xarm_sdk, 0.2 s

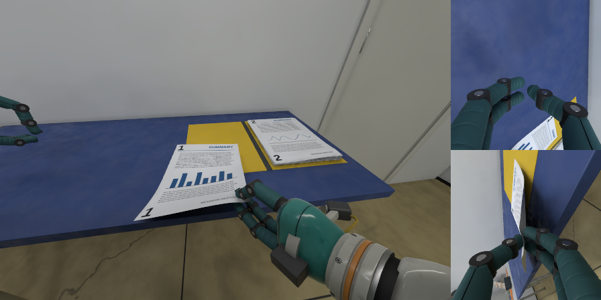R 364 -33 811, 76 52 -38, -30 -23 -93, 0, tips 0 -9 147, 12 5 148, -12 5 148. L 504 458 868, 47 -18 -86, 81 -29 50, 3, tips 0 11 145, 12 -10 147, -12 -9 147. Base. Head 0 35. Camera 195 0 1036, 82 0 -57, 0 -100 0
right.set_servo_cartesian([364.0, -32.9, 811.4, -112.3, -0.8, -55.2])
right.set_gripper_position(0)
right.move_thumb(0.0, -8.6, 147.1)
right.move_index(11.5, 5.1, 148.1)
right.move_middle(-11.5, 5.1, 148.4)
left.set_servo_cartesian([504.0, 457.8, 868.0, 149.8, 0.6, 70.0])
left.set_gripper_position(20)
left.move_thumb(0.0, 10.5, 145.0)
left.move_index(11.5, -9.7, 146.9)
left.move_middle(-11.5, -9.5, 146.6)
base.move(0.0, 0.0, 0.0)
head.move(0.0, 35.0)

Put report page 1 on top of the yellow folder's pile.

right.set_servo_cartesian([385.5, -17.2, 858.7, -113.4, -0.7, -55.1])
right.move_thumb(0.0, -1.6, 143.9)
right.move_index(11.5, -0.1, 145.0)
right.move_middle(-11.5, -1.3, 145.4)
left.set_servo_cartesian([504.1, 458.0, 867.6, 149.8, 0.6, 70.0])
left.set_gripper_position(23)
left.move_thumb(0.0, 10.7, 145.1)
left.move_index(11.5, -9.6, 146.9)
left.move_middle(-11.5, -9.2, 146.5)
base.move(-0.2, 0.2, 0.0)
